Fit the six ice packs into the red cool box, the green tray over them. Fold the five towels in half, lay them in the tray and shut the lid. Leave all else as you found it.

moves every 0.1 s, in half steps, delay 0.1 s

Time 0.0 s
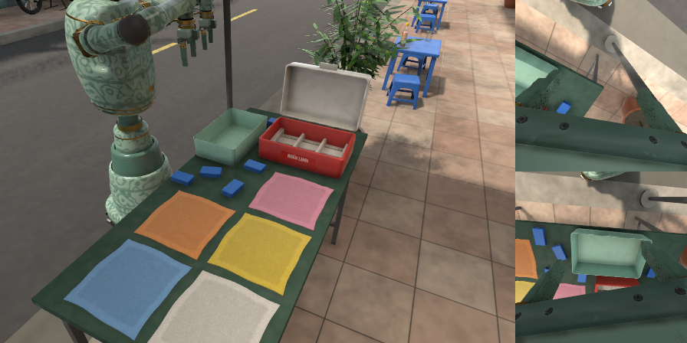C536 R435617608500600500514500599110e404571543 L443627694500600500513500599110e421582763

hold
B500497499
B500488496
B500475492
R497500491 L497498491 B500464488
B499455485
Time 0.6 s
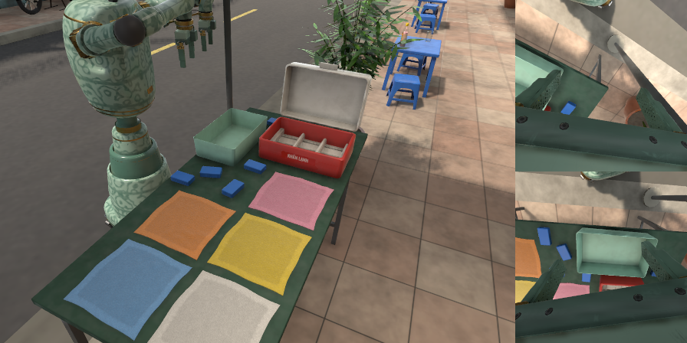C536 R433617600500600499516501599110e402571538 L442627687500600499515501599110e421582757

B499450483
B499448483
B499449483
B499454485
B500462487
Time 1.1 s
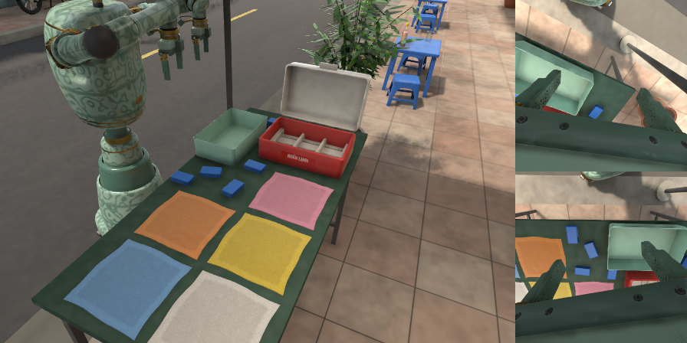C536 R425617567500600500522500598110e391571509 L440627653499600500521500598110e423582726

B500472491
L501500507 B500484495
hold
B502500498
B505500497
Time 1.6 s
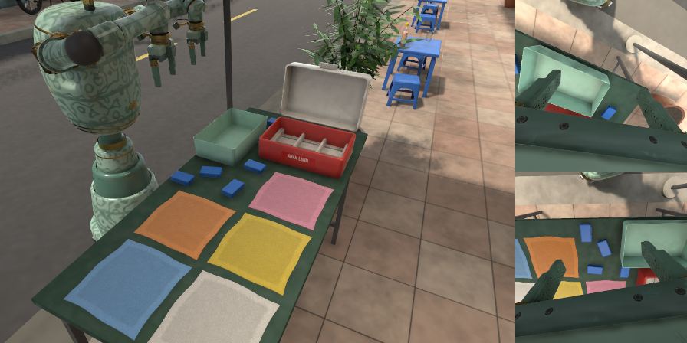C536 R421617555500600500524500597110e384571495 L438627641500600500523500597110e423582711

B508500496
B511500496
B513500494
B515499493
B517499492
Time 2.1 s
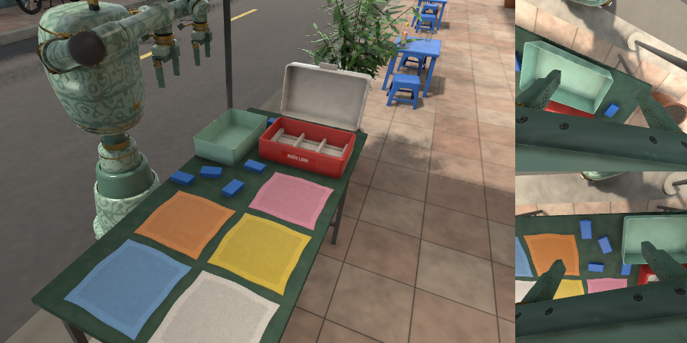C536 R425617553500600500526501597110e387571493 L444627638500600500525500597110e429582709

B520500491
B522500490
B523499490
B525499489
B526499488
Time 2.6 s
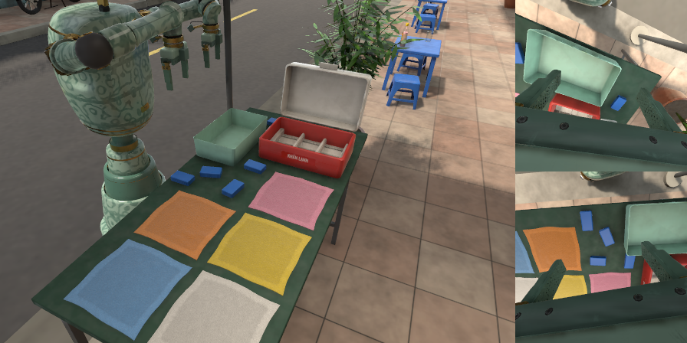C536 R434617547500600500529501596110e393571488 L456627631499600500528500596110e443582703

B527499487
B528499487
B529499487
B529499487
B529499487
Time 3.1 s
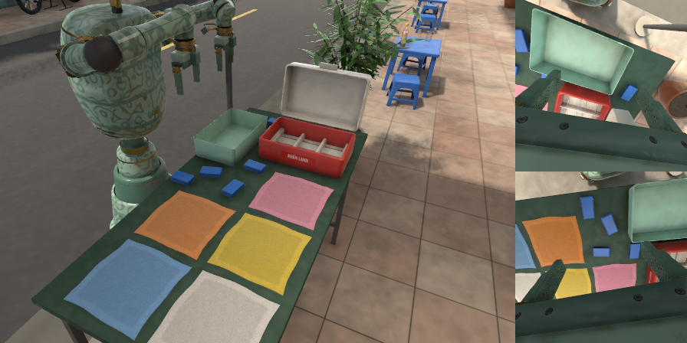C536 R445617537500600500534500594110e402571481 L471627621499600500533500594110e461582693

B529499487
B528500487
B527500487
B526499488
B525499489
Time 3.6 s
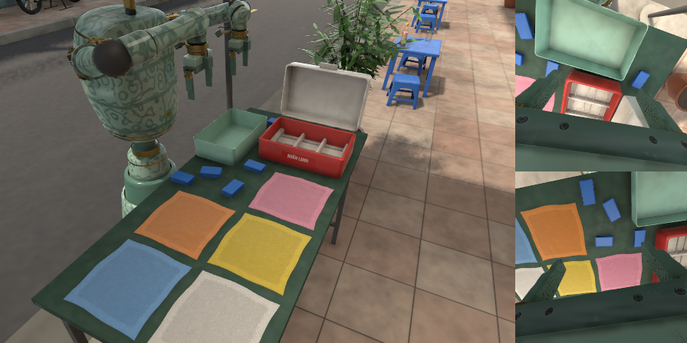C536 R456617528500600500538501592110e410571474 L486627610499600500537500593110e480582683

B524499489
B522499490
B520499491
B518500492
B515500493
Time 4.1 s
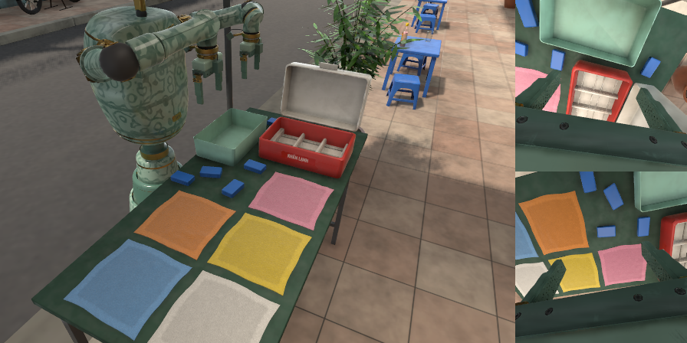C536 R465617520500600500542500591110e416571468 L497627601499600500541500591110e494582674

B513500494
B510500495
B508500496
B505500498
hold
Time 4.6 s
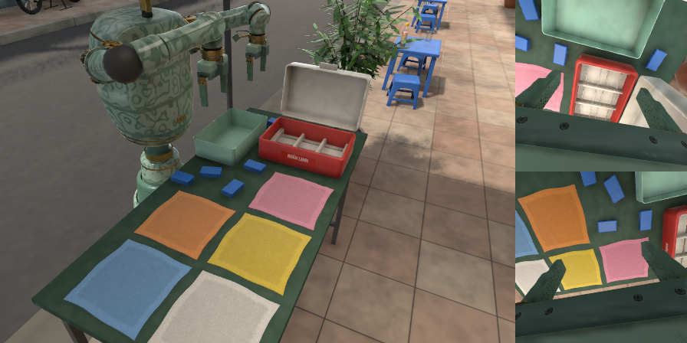C536 R468617516500600500543500590110e420571465 L503627596499600500543500590110e502582669

hold
hold
hold
hold
hold
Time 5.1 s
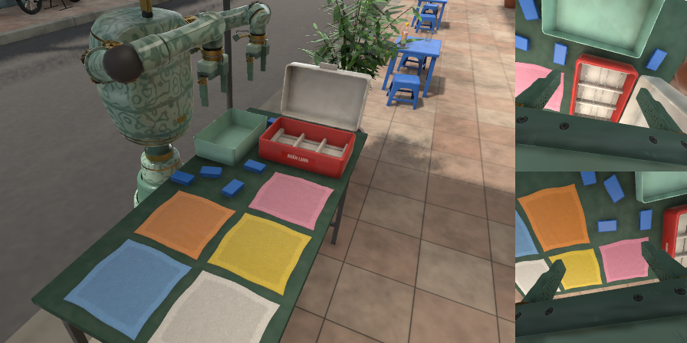C536 R469617516500600500543500590110e420571464 L503627596500600500543500590110e502582668

B501499493
B503496478
B505493460
B506490446
B507488437
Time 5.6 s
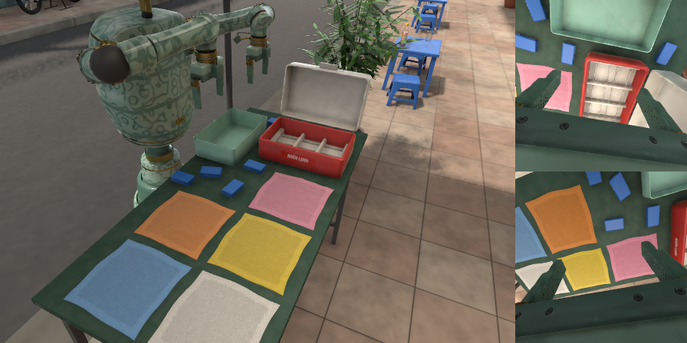C536 R463617508500600499550501586110e413571461 L504627585499600500550500587110e507582660

B508488434
B508489437
B506490447
B504493462
B502496480
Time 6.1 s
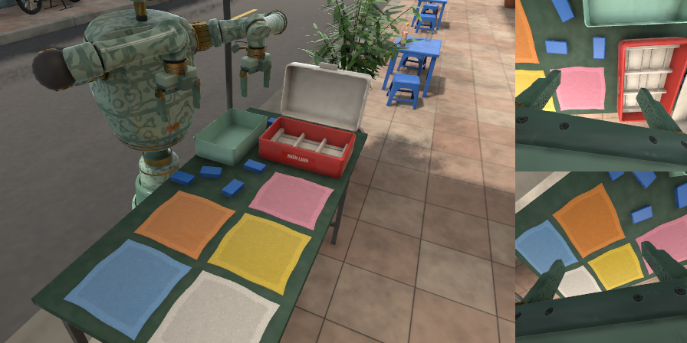C536 R444617487500600500568500573110e384571453 L501627554499600500568500574110e521582625

hold
hold
hold
hold
hold
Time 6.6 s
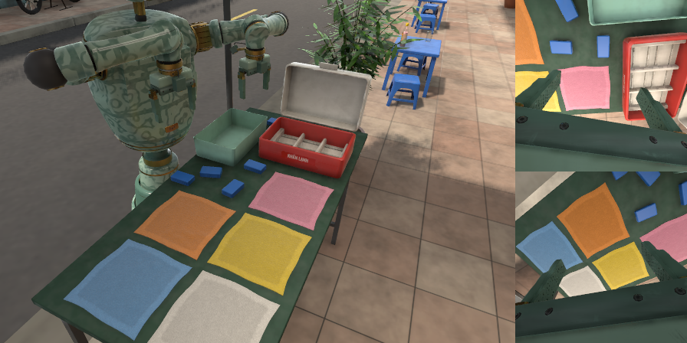C536 R442617486500600500570501572110e380571452 L500627552499600500569500572110e522582620

hold
hold
L501518501499496499475
L503540500496494496500
L504558502496492493500
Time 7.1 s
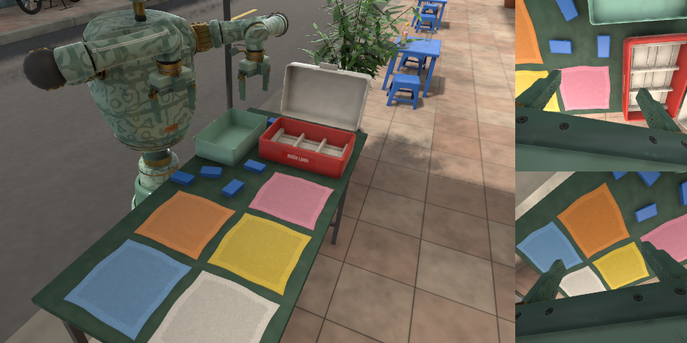C536 R442617486500600500570500572110e380571452 L500629552500600500568500574093e522582620

L506570500495488491500
L507580502495486491500
L507584502492486491500
L507584502492486491500
L507582502493488490500
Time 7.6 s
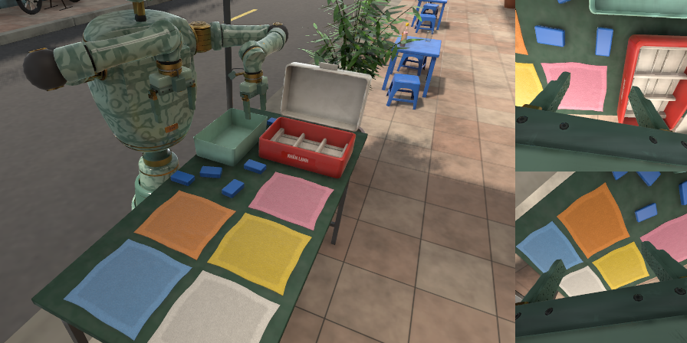C536 R442617486500600500570500572110e380571452 L502650552508600495559500581085e523593622

L507576502495488491500
L506568500493488493500
L504560502493490493500
L504550502494492494500
L503540500497494494500
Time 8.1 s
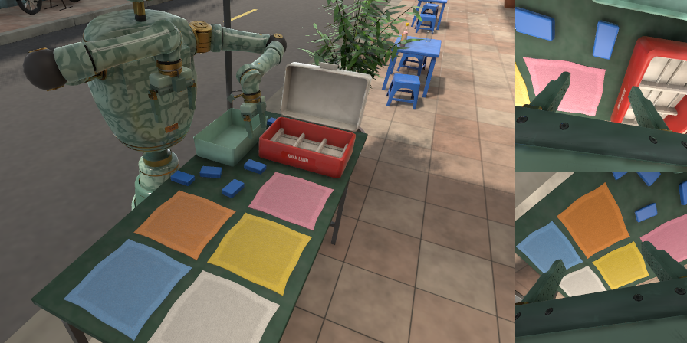C536 R442617486500600500570500572110e380571452 L504669552516598491550500586085e522604623

L501530501499496496500
L501516501499498499500
L500504500
hold
hold
hold
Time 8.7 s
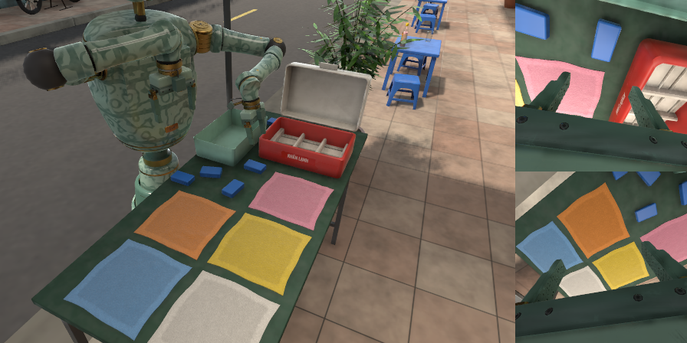C536 R442617486500600500570500572110e380571452 L504674552518598490548500588085e521608623

hold
hold
L499498501
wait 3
L499516501500500500490
L497536503
L497554503
L494564503
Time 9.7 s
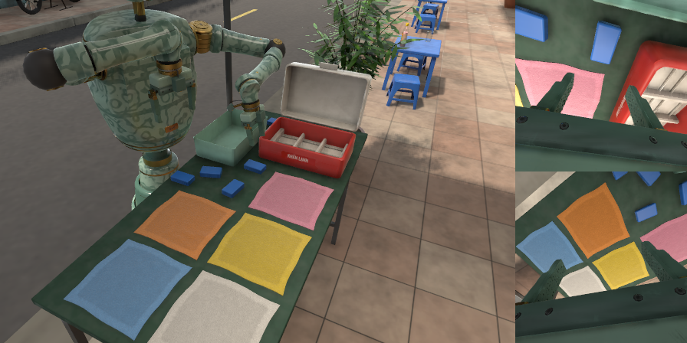C536 R442617486500600500570500572110e380571452 L504678552518598490548500588075e521610623

L494570506
L494572506
L494568503
L494562503499502499500
L496554504
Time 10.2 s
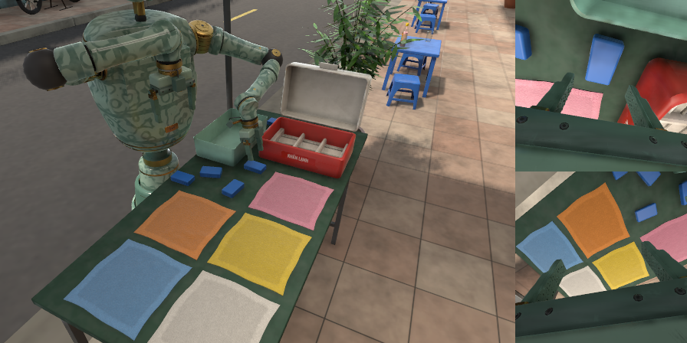C536 R442617486500600500570500572110e380571452 L502696553518598490548500588075e519619622

L497546503
L497536503
L497528503
L499514501
hold
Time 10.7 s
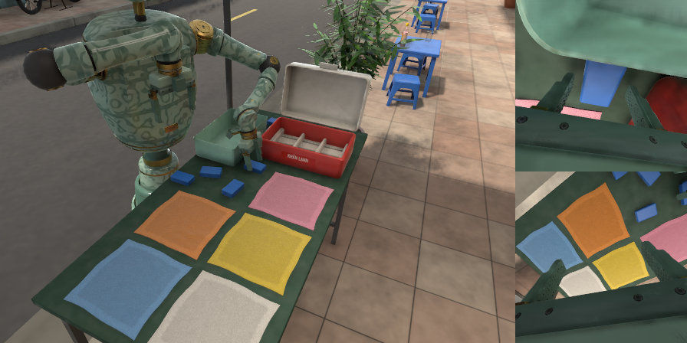C536 R442617486500600500570500572110e380571452 L502708553518598490549500587075e516625621

hold
L500498500500500500493
hold
L500500500500500500493
hold
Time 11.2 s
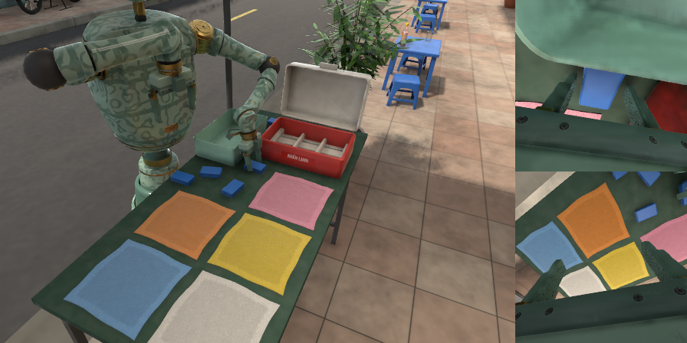C536 R442617486500600500570500572110e380571452 L501709554518598490549500587060e516626621

L499500501500500500493
hold
L500498500500500500493
hold
L500498500500500500493
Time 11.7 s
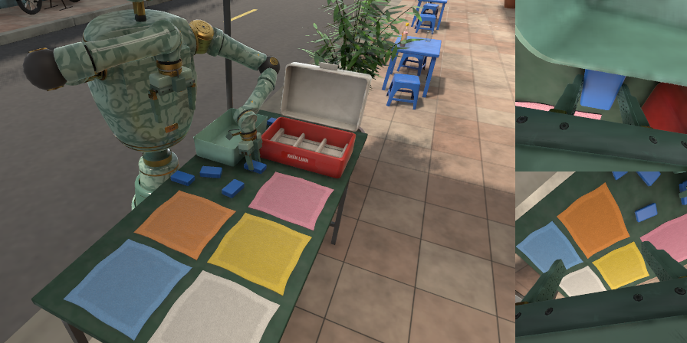C536 R442617486500600500570500572110e380571452 L501709554518598490549500587050e516626621

hold
hold
L500498500500500500504
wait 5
L499480501
L499456501
L499436501
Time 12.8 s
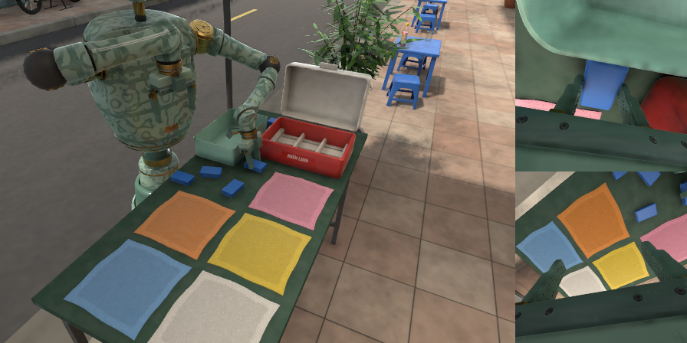C536 R442617486500600500570500572110e380571452 L502706554518598490549500587050e516625621

L499424501500498500500
L500414500
L504410502
L514414506
L532424511500498500500
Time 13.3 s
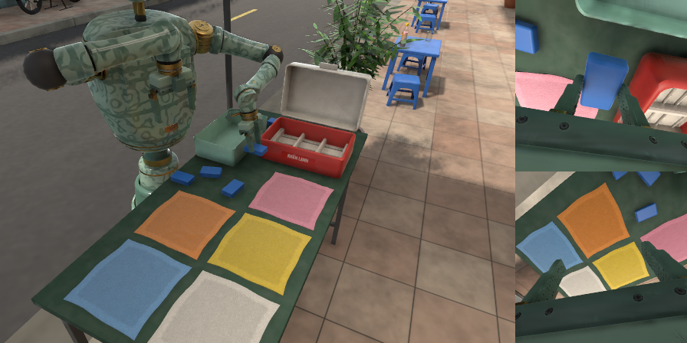C536 R442617486500600500570500572110e380571452 L502685554518598490548500588050e519616624

L558454517
L579480522500498500500
L590496525500496500500
L593498525
L590498525501498499500
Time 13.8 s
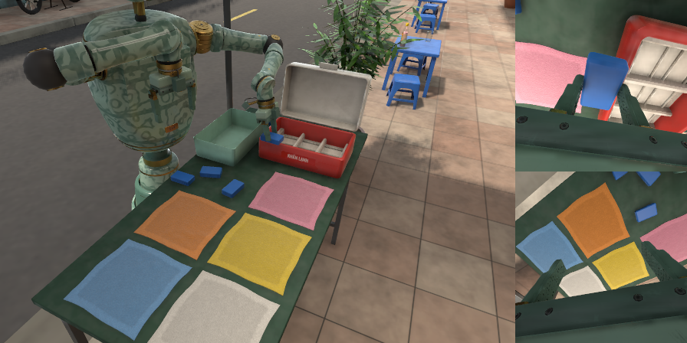C536 R442617486500600500570500572110e380571452 L521677559518598490546501589050e519608634

L590498525500498497500
L590498525
L588498524500496500500
L589500521e501494499
L590502514e506494486
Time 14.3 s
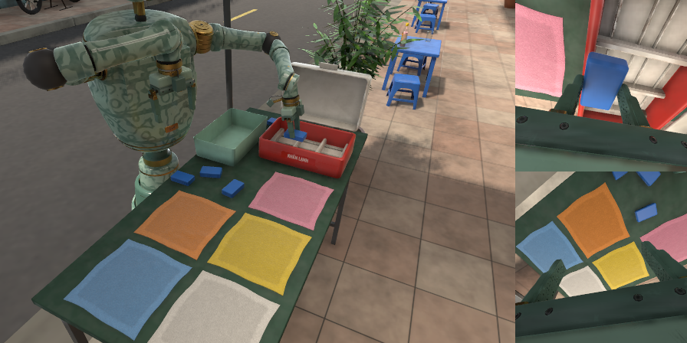C536 R442617486500600500570500572110e380571452 L545677565518598491544500590050e518606639

L592504504500498497500
L589508493
L585512480
L579518470
L565528469
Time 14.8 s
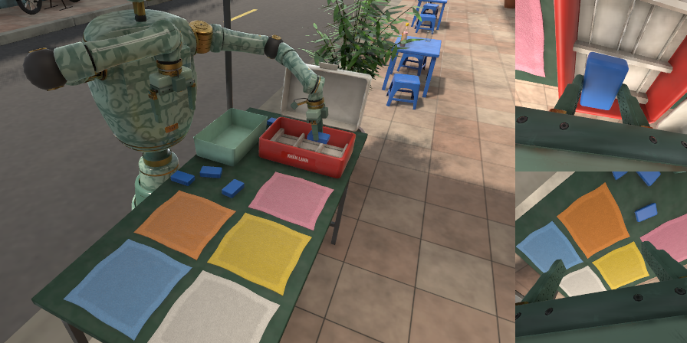C536 R442617486500600500570501572110e380571452 L569679564518598491543500590050e520607630

L547538474
L524546485
L509548495
L500542500
L499532499
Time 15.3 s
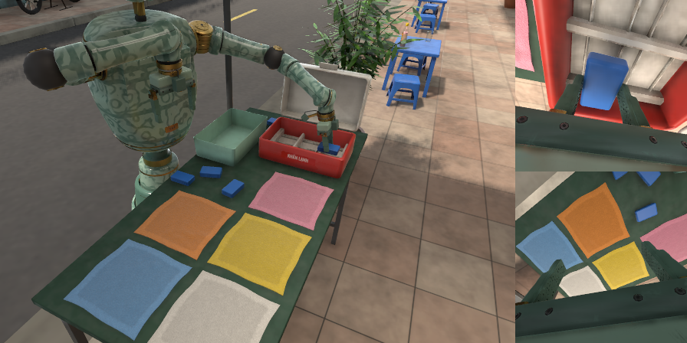C536 R442617486500600500570501572110e380571452 L578691560519598491543500590050e521614616

L499518499500500500500
hold
hold
hold
L497512500
L497526500
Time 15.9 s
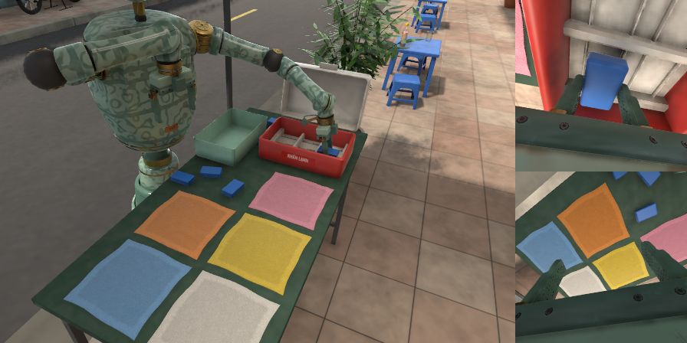C536 R442617486500600500570500572110e380571452 L578694559519598491543500590050e520616614

L497530500
L497526500
L497524500
L499522501
L500518500
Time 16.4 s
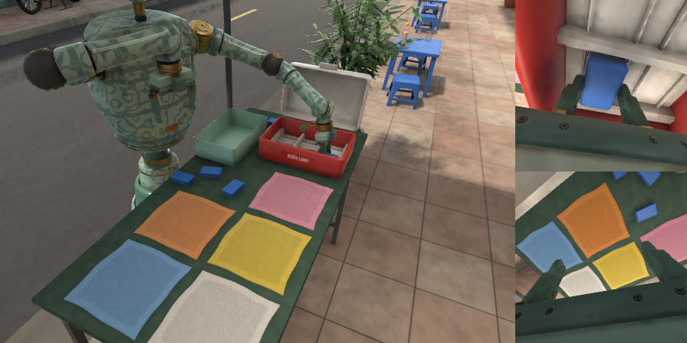C536 R442617486500600500570500572110e380571452 L577701559519598491543500590050e519620612

L500512500
hold
L499500501
hold
hold
L500500500500500500514
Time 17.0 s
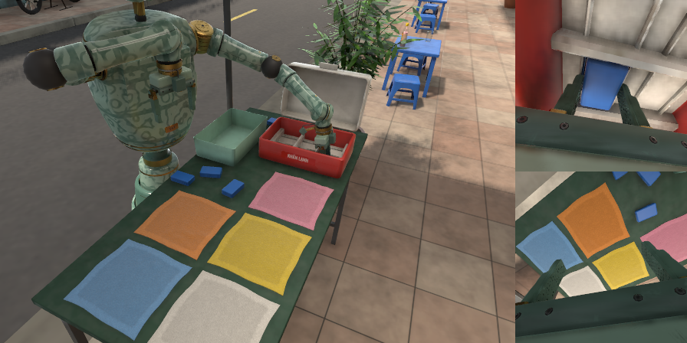C536 R442617486500600500570500572110e380571452 L577704559519598491543500590050e518622610

hold
hold
hold
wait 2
L499478501
L499456501
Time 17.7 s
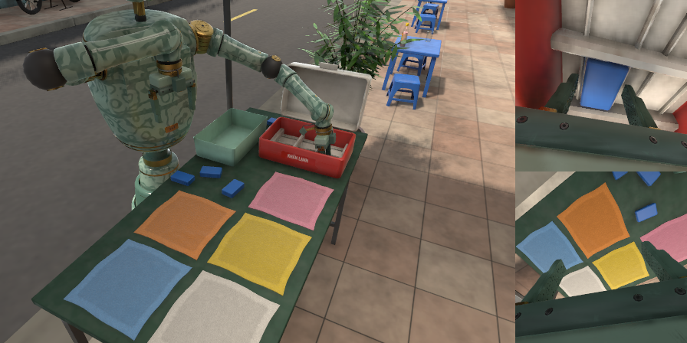C536 R442617486500600500570500572110e380571452 L577704559519598491543500590064e518622610

L498434504
L496424504e512456533
L490418510
L475420518
L455438531499500499500
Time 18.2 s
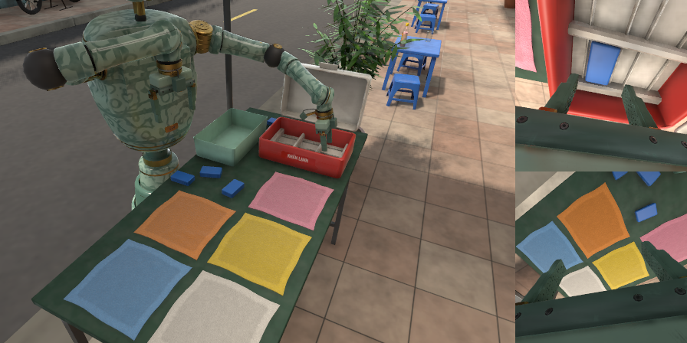C536 R442617486499600500570500572110e380571452 L576686561520598491543500590064e521613619

L437460544497500497500
L426476553497500497500
L425484557499502499500
L426488559499502499500
L429492562500502497500
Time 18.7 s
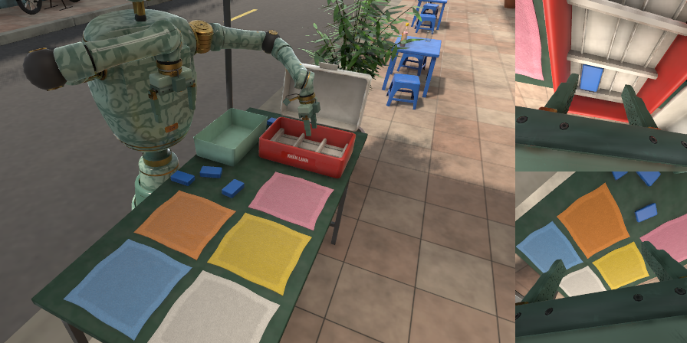C536 R442617486500600500570500572110e380571452 L559677573523597489544500590064e517605641

L430496566500504497500
L432498567499504499500
L432498567497504497500
L433498566
L434496568499504499500
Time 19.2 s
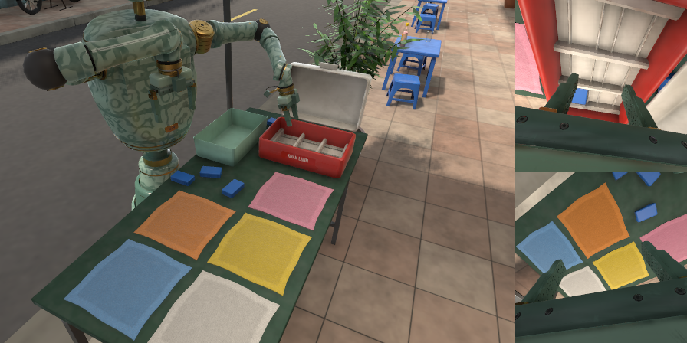C536 R442617486499600500570500572110e380571452 L541675590526596486546500589064e507598661

L434496568497504497500
L432498567499504496500e436464555
L434496568500504497500e432464550
L439496569499504499500e424460550
L443498573497504497500
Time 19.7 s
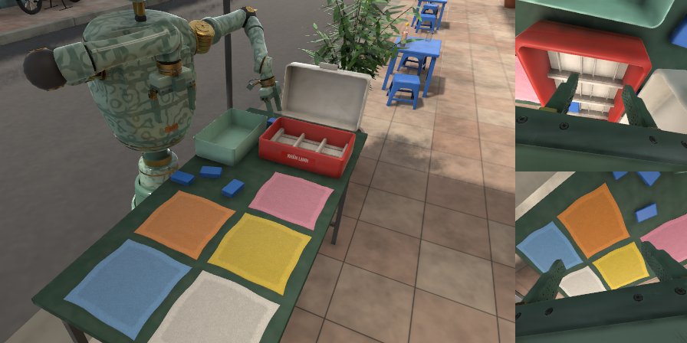C536 R442617486499600500570500572110e380571452 L523674608528595484549500587064e490588676

L460500580497504497500
L478502587499504499500
L500502591499504499500
L517504591500504497500
L524506590500504497500e479460495
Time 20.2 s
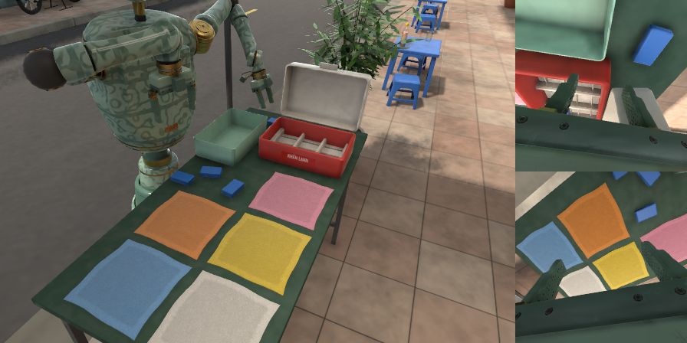C536 R442617486500600500570500572110e380571452 L517674631530593481553500585064e470575684

L526506586500504500500e499458487
L525504578500504500500e518454478
L522502570499504499500e532454470
L520500561499504499500
L521500554500504497500
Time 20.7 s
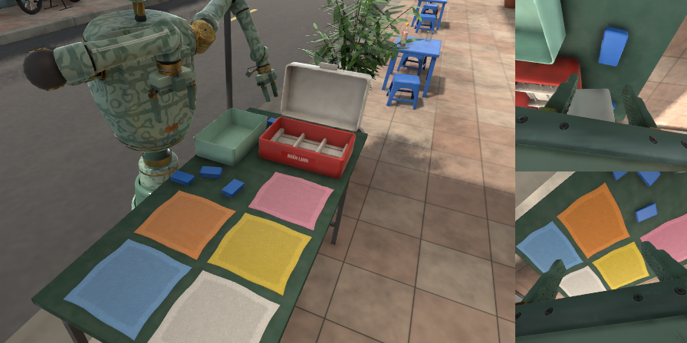C536 R442617486500600500570500572110e380571452 L523676652530593479555501583064e471564680

L516500543
L506502533
L502500517
L501500504
hold
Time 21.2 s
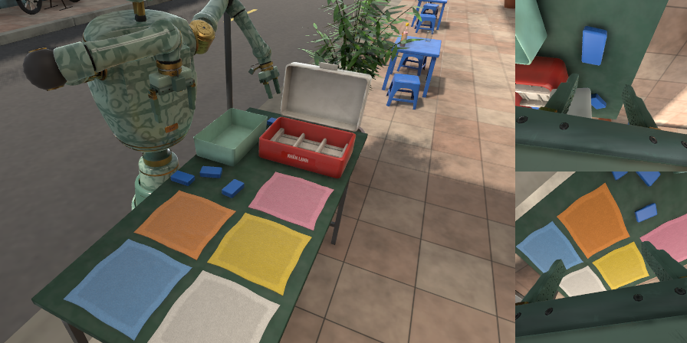C536 R442617486500600500570500572110e380571452 L526676660531593479556500583064e466568684

hold
L502516496503500503511
L505532487503498506500
L508548482505496509500
L506558480508494512500
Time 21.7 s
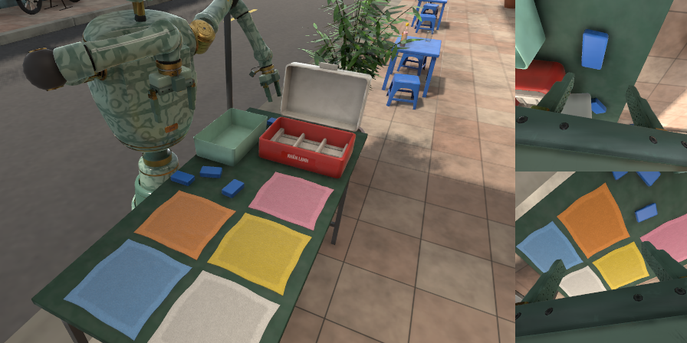C536 R442617486500600500570500572110e380571452 L527681659528594481556500583075e471569682

L505566479508494512500e587524461
L505568479507494510500
L506564483505494509500
L506558489506496506500
L504550493504498504500
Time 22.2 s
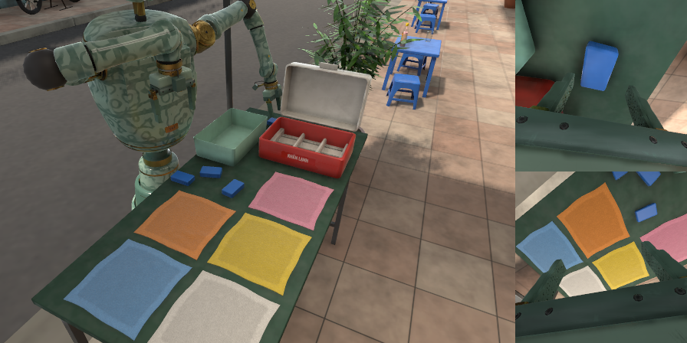C536 R442617486500600500570500572110e380571452 L528699653520597488551500586075e490578675

L504542496
L503534497
L501528499
L501514499
L501504501
